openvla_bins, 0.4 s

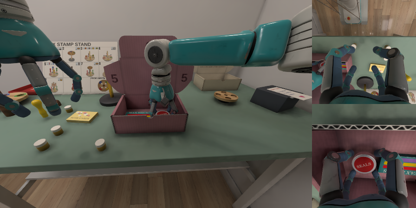R 26 40 401, 7 85 52, -74 -31 60, 64, tips 0 -39 123, 39 0 123, 0 39 123, -39 0 123. L -203 -2 202, 3 89 46, -67 36 -65, 60, tips 0 36 123, 36 0 123, 0 -37 123, -37 0 123. Base. Head -3 30. Camera 1105, 0 -87 -50

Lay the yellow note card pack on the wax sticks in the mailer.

129 99 112 128 128 128 130 128 128 128 128 128 128 128 128 128 128 128 128 128 128 128 128 128 128 120 128 128 128 128 128 128 128 128 128 128 128 128 128 128 128 128 128
